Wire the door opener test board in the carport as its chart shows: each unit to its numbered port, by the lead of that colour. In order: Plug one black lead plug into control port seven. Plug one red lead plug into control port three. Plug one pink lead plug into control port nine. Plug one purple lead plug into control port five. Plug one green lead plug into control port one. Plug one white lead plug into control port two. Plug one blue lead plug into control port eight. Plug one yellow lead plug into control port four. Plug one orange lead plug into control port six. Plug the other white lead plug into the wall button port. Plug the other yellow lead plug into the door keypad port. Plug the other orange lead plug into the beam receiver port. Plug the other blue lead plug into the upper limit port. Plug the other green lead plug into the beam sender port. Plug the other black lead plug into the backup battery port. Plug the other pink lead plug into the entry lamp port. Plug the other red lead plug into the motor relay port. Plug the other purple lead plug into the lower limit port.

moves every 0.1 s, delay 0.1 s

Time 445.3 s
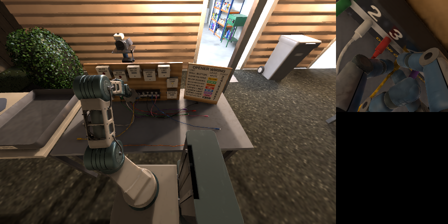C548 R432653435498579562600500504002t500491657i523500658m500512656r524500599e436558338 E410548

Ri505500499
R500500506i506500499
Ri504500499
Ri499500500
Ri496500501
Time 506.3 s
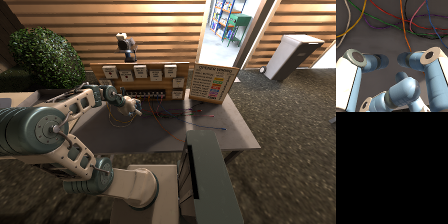C548 R456631374528589537579501439021t500480658i525500658m500521658r524500599e432545285 E410548

R556507482494516505500
R556508482494516506500
R556508481494516507500
R556508481495516507500
R556508481496517506500
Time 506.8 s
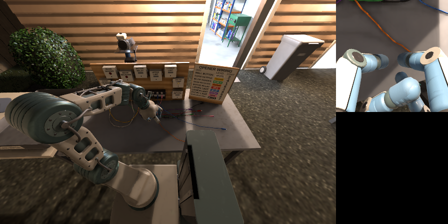C548 R487636363526595518557500418021t500480658i525500658m500521658r524500599e437545295 E410548

R556507481496517507500
R556507481497516507500
R556508481497516507500
R556509481498516508500
R556508481498516508500
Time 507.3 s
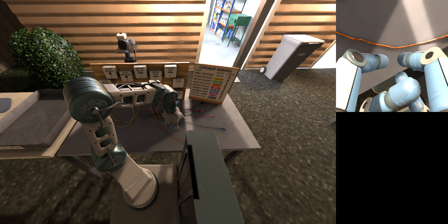C548 R517640353516599505529500404021t500480658i525500658m500521658r524500599e454547311 E410548

R557508480499516507500
R556509480499516507500e553515514
R553511481500515507500
R549514482500514507500
R539521487501511505500
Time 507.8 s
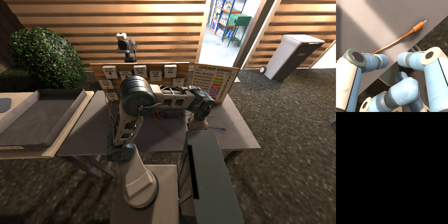C548 R547645342501600500499500400021t500480658i525500658m500521658r524500599e483554320 E410548

R526529491501508503500
R512531495500504501500
R505530498500502500500
R500524500
R499516500
